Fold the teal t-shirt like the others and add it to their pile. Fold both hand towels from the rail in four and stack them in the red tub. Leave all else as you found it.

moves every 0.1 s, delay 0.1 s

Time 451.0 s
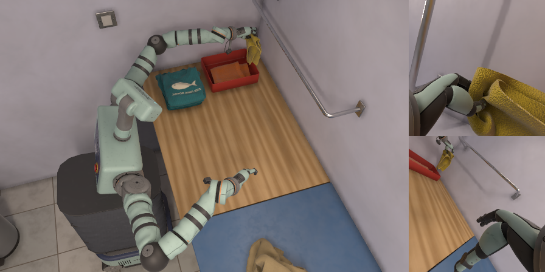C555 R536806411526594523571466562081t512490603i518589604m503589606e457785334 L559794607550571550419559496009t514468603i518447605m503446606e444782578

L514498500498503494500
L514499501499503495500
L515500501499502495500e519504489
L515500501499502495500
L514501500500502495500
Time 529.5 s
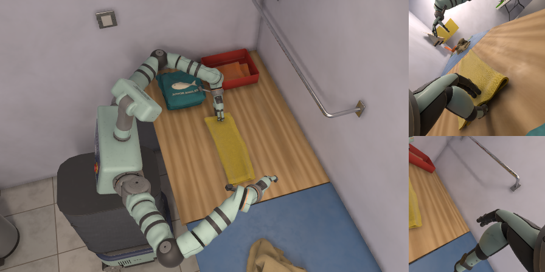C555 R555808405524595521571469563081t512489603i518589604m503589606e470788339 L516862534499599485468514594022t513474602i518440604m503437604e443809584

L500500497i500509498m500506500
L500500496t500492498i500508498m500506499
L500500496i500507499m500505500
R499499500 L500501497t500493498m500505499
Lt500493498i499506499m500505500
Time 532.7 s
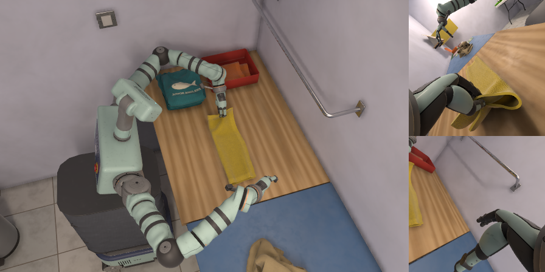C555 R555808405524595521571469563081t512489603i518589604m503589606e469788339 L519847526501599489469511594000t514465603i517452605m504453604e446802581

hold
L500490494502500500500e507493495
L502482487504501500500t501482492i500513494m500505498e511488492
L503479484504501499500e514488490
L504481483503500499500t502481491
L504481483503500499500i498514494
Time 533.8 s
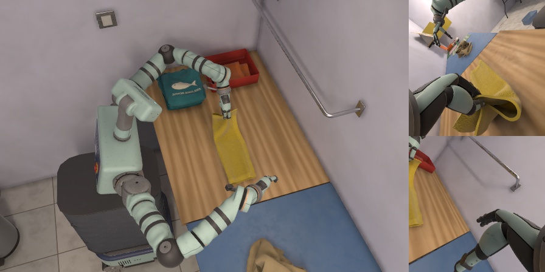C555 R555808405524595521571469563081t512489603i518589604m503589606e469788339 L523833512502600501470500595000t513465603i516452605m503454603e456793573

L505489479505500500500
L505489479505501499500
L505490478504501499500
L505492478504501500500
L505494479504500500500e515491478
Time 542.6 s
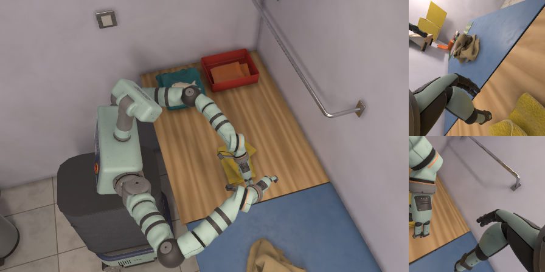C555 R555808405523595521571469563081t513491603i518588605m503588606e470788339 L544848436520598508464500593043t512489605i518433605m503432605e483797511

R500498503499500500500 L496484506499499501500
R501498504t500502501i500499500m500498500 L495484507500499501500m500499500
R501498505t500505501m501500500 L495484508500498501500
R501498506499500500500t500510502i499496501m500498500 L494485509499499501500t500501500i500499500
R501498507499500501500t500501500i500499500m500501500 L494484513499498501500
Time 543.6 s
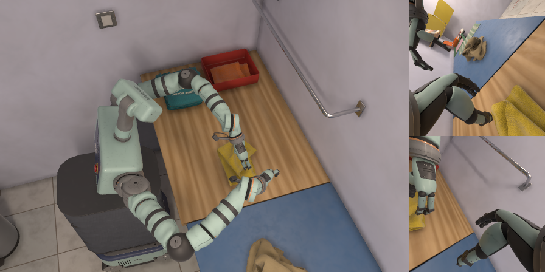C555 R558810414518597517571475565072t513498605i518581605m503584605e477788344 L538832451516598507457500590048t512491605i518431605m503430605e480785526

R500505525498499502500t500501500m500499500 L485485539499497502500e486490535
R500507526498499502500t500506501i500495501m500498501 L485487540500497502500t500502500m500499500
R500508527498499502500t500501500i500498500m500498500 L486489538500497502500
R500508528498499502500m500499500 L486491537499497502500i500499500m500498500
R499508530498499502500t500505500i500497500m500498500 L486492537499497502500
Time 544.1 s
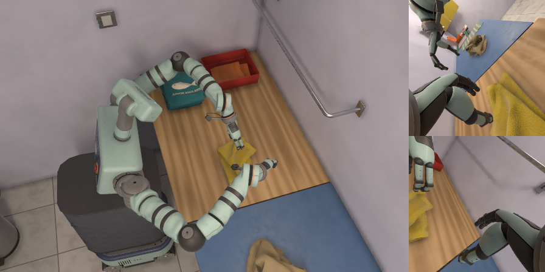C555 R559815428513598513571481568064t513502605i518577606m503580605e486789352 L531826472513599507452500588051t512493605i518429605m503429605e472779546

R498509533497499502500t500502500m500496500 L486493538499497502500t500501500i500498500
R498510535497499502500t500502500i500496500m500495500 L486494538500497502500i500499500
R497511537497499502500t500502500i500496500m500495500 L486494538500497502500t500502500i500499500m500499500e479500525
R496512536498499502500m500495500 L486494537499497502500i500499500e478499523
R496513534498499502500i500496500m500495500 L487495535499497502500m500498500
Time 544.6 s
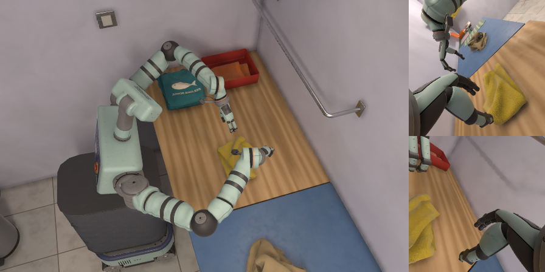C555 R558822446508599508571488570057t513504605i518572606m503575605e496790364 L524823493510599505447501585054t512494605i518427605m503427605e460778563

R496513532498499502500t500502500m500495500 L488497532500497502500i500499500m500499500
R496514529498499503500i500497500m500495500 L490498529500497502500t500501500i500499500m500499500
R496514526498499502500m500497500 L492498526500498501500
R496515524498499502500t500502500i500497500m500497500 L493498524t500501500i500499500m500499500
R496515522497499502500i500498500 L494499522500499501500
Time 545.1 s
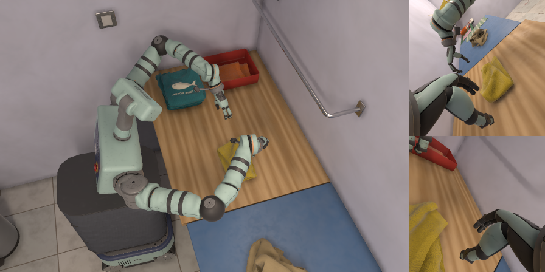C555 R557830463503600504570495572050t513506605i518568606m504568605e503792378 L519822510507600505443500582056t512495605i518426605m503426605e449779573

R495516522497500502500t500502500i500497500m500497500e507503525 L494499522t500501500i500499500m500499500
R495517521498500502500t500502500m500498500 L495500521500499500500
R496517519498499501500t500503500i500498500m500497500 L497500519500498500500t500502500i500499500m500499500
R495518518498499502500 L498500517
R495517515t500503500i500499500m500499500 L498501514500499501500
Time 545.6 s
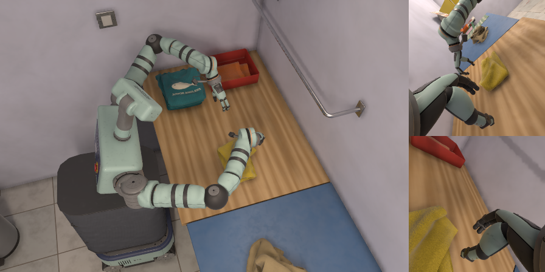C555 R555840475499600499569502572043t513509605i518565606m504565605e507795390 L517823521506600504441500581058t512496605i518425605m503425605e442782579

R497510508499500501500t500503500 L499500508
Rt500501500i500499500
Rt500505499i500496499m500498499
Rt500502500i500499500m499500500
Rt500502500i500501500m500501500
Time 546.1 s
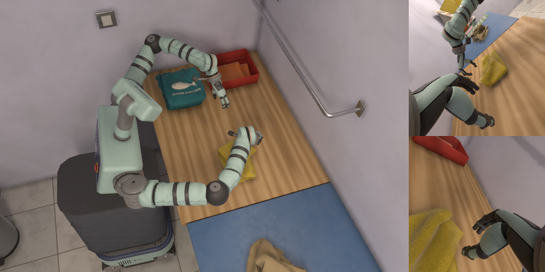C555 R554845478497600497569504573037t513513605i517563605m504563605e508797395 L517823525505600504441500580059t512497605i518425605m503425605e440783580

Ri500502500m500501500 L499499499
hold
R499498499 L499499498
hold
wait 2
R499505501500499500500t500501499i500499500m500499500
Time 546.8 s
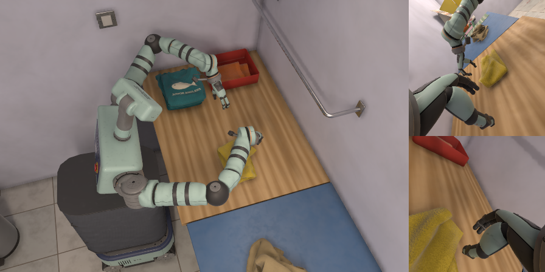C555 R554844478497600497569504573038t513514605i518564605m503564605e508797395 L517823524505600504440500580059t512497605i518425605m503425605e440783580

R500512503499498501500t500502499i500498500m500498500
R500514504498497502500t500505499m500499500
R499513504498497502500t500502500m500499500
R499512504498497502500t500502500i500499500
R499511502498497501500t500506499i500495499m500498499
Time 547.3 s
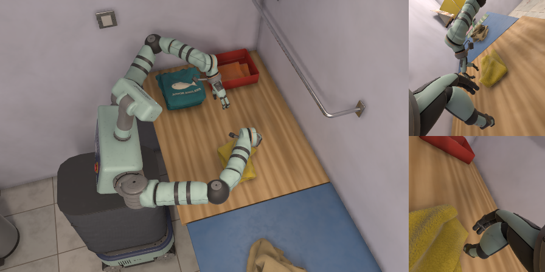C555 R554851480495600494565508575033t513517604i517562605m503563605e508801398 L517823524505600504441500580059t512497605i518425605m503425605e440783580

R498510501498497501500t500499500i501500500m500501500
R499509500498498502500t500505500i500497500m500498500
R499508500t500498501i500501501m500499501
R499508500t500502500i500498500m500500501
R499507499t500498500i500501500m500499500
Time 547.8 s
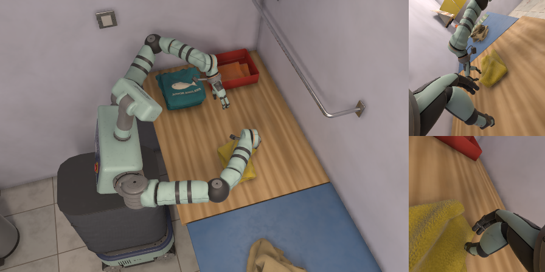C555 R554858481492599491562512578028t513520604i518560605m503561605e509805401 L517823524505600504441500580059t512497605i518425605m503425605e440783580

R499506499m500499500
R499505499i500501500
R499505499
R499504499
R499503499
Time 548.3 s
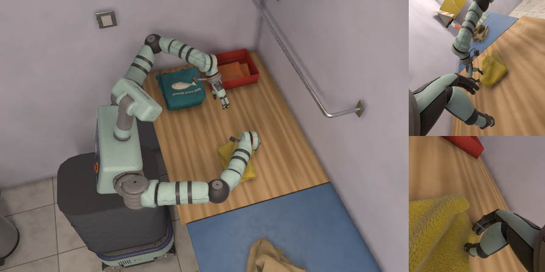C555 R554862481492599491562512577029t513519604i518560605m504560605e509807402 L517823524505600504441500580059t512497605i518425605m503425605e440783580

R499502499t499500500
hold
hold
R499501499501499499500
R500502500t500506500i500497500m500498500
R501502501502500498500t500511498i500494499m500497499
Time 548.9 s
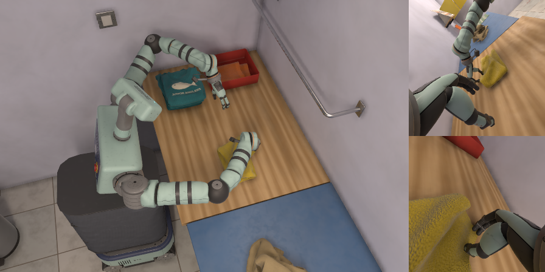C555 R554862481493599491562511578029t513518604i518560605m503560605e509808401 L517823524505600504441500580059t512497605i518425605m503425605e440783580

Rt501514497i500493499m500496499
R500502501502500498500t501514497i500493499m500496499
R501502501503500498500i500495499
R501502501503500498500t501508498i500496499m500497500
R501502501502500498500t501507499i500497499m500497500
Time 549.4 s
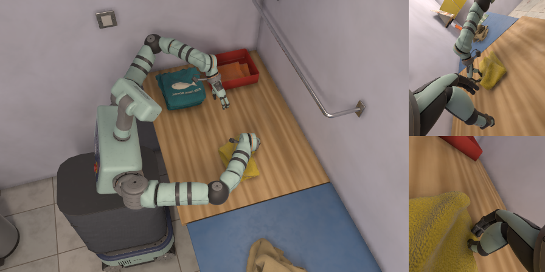C555 R555862482496600495562506578013t513528602i518552604m504555604e509809401 L517823524505600504441500580059t512497605i518425605m503425605e440783580

R501502501502500498500i500496499m500497500
R501502501503500498500m500497499
Rt501506499i499496499m500497499
R499502499502500499500i499495499m500497499
hold
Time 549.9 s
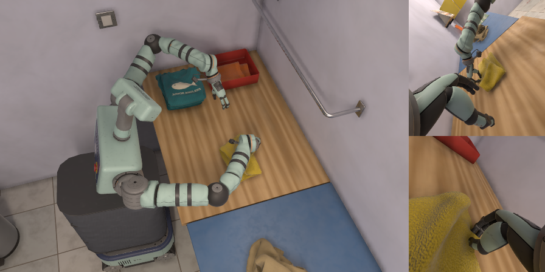C555 R556862483499600499562502578008t513531602i518551604m504553604e509809399 L517823524505600504441500580059t512497605i518425605m503425605e440783580

Rm500497500
R499499499t501506498
R498495498t501507498i500495498m500497499
R496489498i500494498m500497499
R495484497m500497499
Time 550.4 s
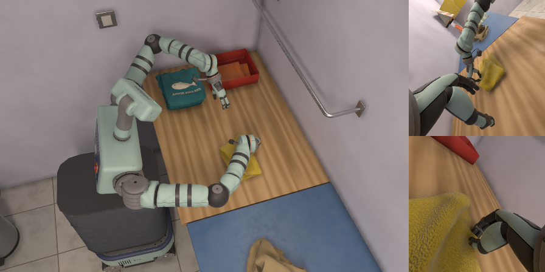C555 R556862483500600500562500579006t513532602i517550604m503551604e509809398 L517824524505600504441500580059t512497605i518425605m503425605e440783580

R494481496i500495499
R494481496t501506498e499488497
R496488497i500495499
Rm500498500
Rt501507498i500494498
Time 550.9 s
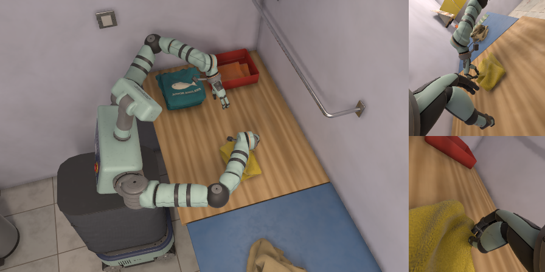C555 R553854481500600500562500578003t513534602i518548604m503548604e508803396 L517823524505600504441500580059t512497605i518425605m503425605e440783580

hold
R499498499
Rt500508497m500498499
R498496498500501500500i499493498
R496492495500502500500
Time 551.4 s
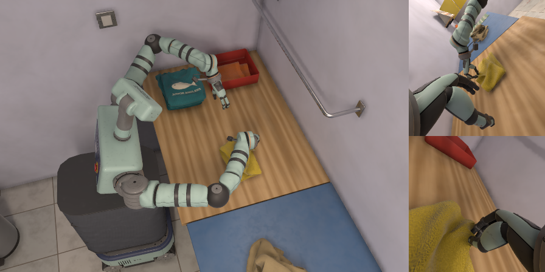C555 R553854481500600500562500579002t514534603i518548604m503547604e508803396 L517823524505600504441500580059t512497605i518425605m503425605e440783580

R494489493500503499500
R494488493501504500500
R493487493500504500500
R494487493500504500500
R495489494500503500500
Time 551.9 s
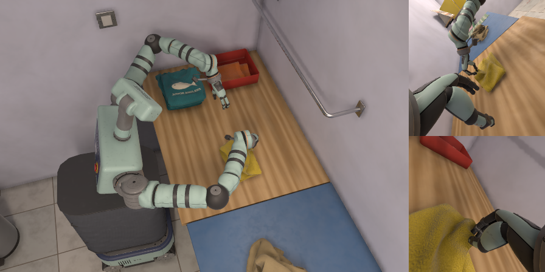C555 R551849478500600500567500575002t513534603i517548605m503547604e507799392 L517823524505600504441500580059t512497605i518425605m503425605e440783580

hold
R498497498
hold
hold
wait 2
R495495495500502500500
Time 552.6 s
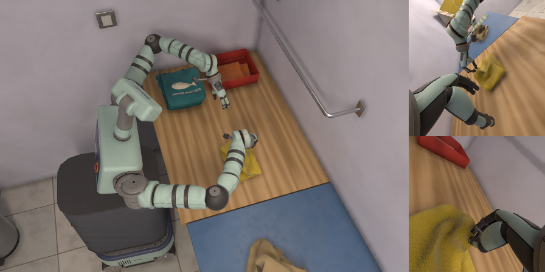C555 R550846477500600500569500573002t513534603i517548605m503547604e507797390 L517823524505600504441500580059t512497605i518425605m503425605e440783580

R491491490500504500500
R490489487500504500500
R490490487500504500500
R490492488500504500500
R490493488500504500500
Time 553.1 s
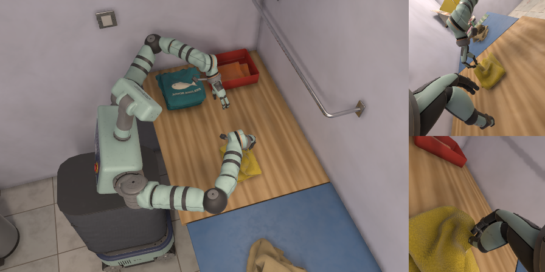C555 R546843472501600500573500568002t513534603i517548605m503547604e505794385 L517823524505600504441500580059t512497605i518425605m503425605e440783580

R490495487500504501500
R490496487500504501500
R489498488499504501500
R488499487499504501500
R487499487499504501500
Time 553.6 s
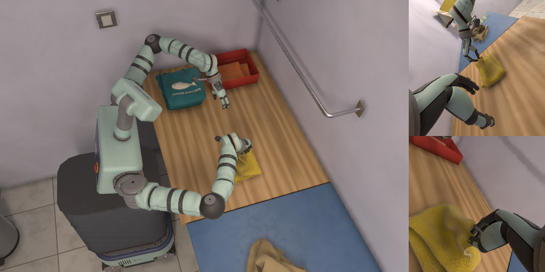C555 R541841466500600500578500562002t513534603i517548605m503547604e503791379 L517823524505600504441500580059t512497605i518425605m503425605e440783580

R487500487499504502500
R488501487499504502500
R489501487499505501500
R492501488498505501500
R495501491499504502500
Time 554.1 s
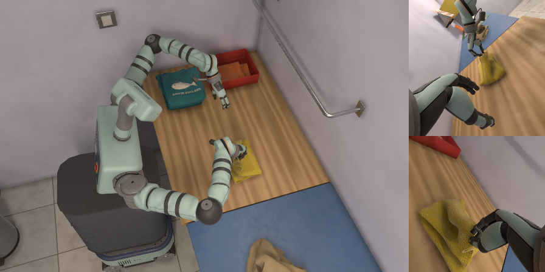C555 R534842459498600499583503556001t512534603i517548604m503547604e500789373 L517823524505600504441500580059t512497605i518425605m503425605e440783580

R498501492499504501500
R500502493499504500500
R501502494500503500500
R501502494500503500500
R501503494500503500500
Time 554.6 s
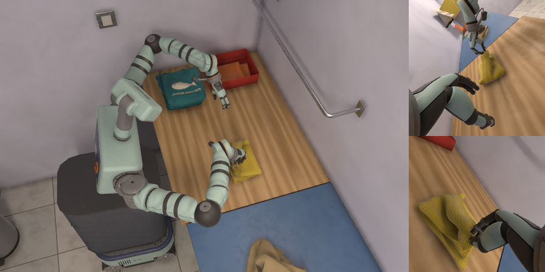C555 R534843455496600497587505549001t512534603i517548604m503547604e499788371 L517823524505600504441500580059t512497605i518425605m503425605e440783580

R500503494500503500500
R500503494500504500500
R500503495500504500500
R500502497
hold
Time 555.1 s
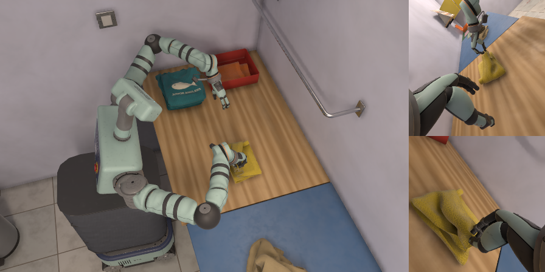C555 R534846452496600498590505543001t512534603i517548604m503547604e499789370 L517823524505600504441500580059t512497605i518425605m503425605e440783580

hold
hold
R503498502
R508499505500501499500
R509500506501502499500
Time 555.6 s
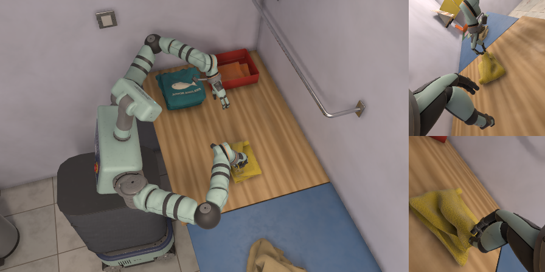C555 R536846452496600498590505543001t512534603i517548604m503547604e499790370 L517823524505600504441500580059t512497605i518425605m503425605e440783580

R509501505
R509501504500501499500
R509502503500502499500
R509503503501502499500
R509503502501501498500
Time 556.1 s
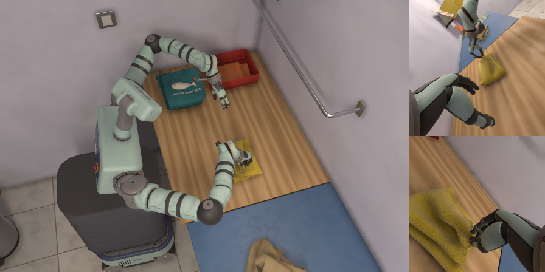C555 R542848455497600498592504540001t512534603i517548604m503547604e501791374 L517823524505600504441500580059t512497605i518425605m503425605e440783580

R509504502
R509505502501501498500
R508505502
R507505501
R507505501500501499500
